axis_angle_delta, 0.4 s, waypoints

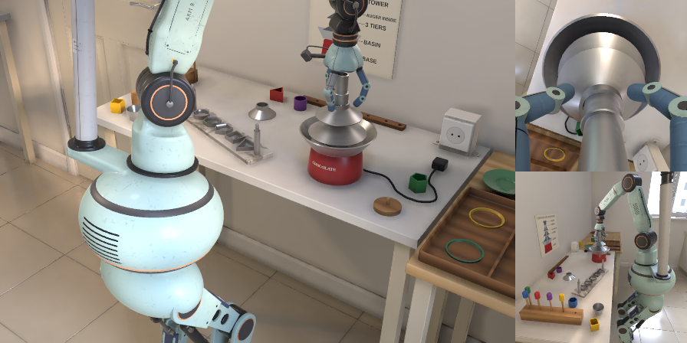R 331 -248 210, 1 0 -100, 100 -1 1, 64, tips 0 -40 146, 34 20 146, -35 20 146. Base. Camera -889 -891 828, 69 51 -52, 59 -80 0

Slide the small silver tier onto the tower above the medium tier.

position: 0.1 0.2 7.4; rotation: -0.45 -0.89 -0.02 0.5; gripper: 5.8; thumb: 0.0 0.3 0.0; index: -0.3 -0.3 0.0; middle: 0.4 -0.2 -0.1
base: 0.0 0.0 0.0
